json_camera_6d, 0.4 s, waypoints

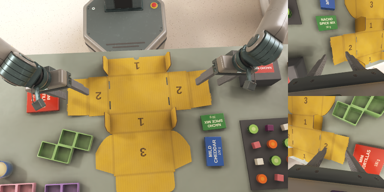R -245 -9 878, 30 23 92, -95 17 27, 80. L 235 -53 894, -32 28 90, -94 0 -33, 80. Base. Camera 899, 1 -27 -96
{"right": {"position": [-0.245, -0.009, 0.878], "rotation": [0.094, 0.958, -0.270, -0.948, 0.169, 0.269], "gripper": 0.080}, "left": {"position": [0.235, -0.053, 0.894], "rotation": [0.097, 0.959, -0.265, -0.943, 0.003, -0.333], "gripper": 0.080}, "base": [0.000, 0.000, 0.000]}

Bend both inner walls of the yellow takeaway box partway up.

{"right": {"position": [-0.253, -0.005, 0.892], "rotation": [0.074, 0.959, -0.274, -0.970, 0.133, 0.204], "gripper": 0.080}, "left": {"position": [0.213, -0.039, 0.904], "rotation": [0.077, 0.959, -0.271, -0.967, 0.006, -0.255], "gripper": 0.080}, "base": [0.000, 0.000, 0.000]}
